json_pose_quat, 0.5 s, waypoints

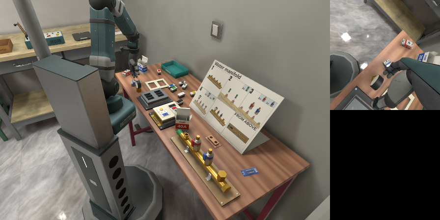R 407 108 122, -30 -52 -80, 40 69 -60, 69, tips 15 5 124, 21 89 125, 4 89 125. Base. Camera -452 -621 721, 67 40 -62, 51 -86 -1
{"arm": {"position": [0.407, 0.108, 0.122], "rotation": [0.082, -0.247, -0.916, 0.306], "gripper": 0.069, "thumb": [0.015, 0.005, 0.124], "index": [0.021, 0.089, 0.125], "middle": [0.004, 0.089, 0.125]}, "base": [0.000, 0.000, 0.000]}

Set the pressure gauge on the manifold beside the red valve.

{"arm": {"position": [0.405, 0.104, 0.062], "rotation": [0.084, -0.251, -0.915, 0.306], "thumb": [0.015, 0.004, 0.124], "middle": [0.003, 0.089, 0.125]}}
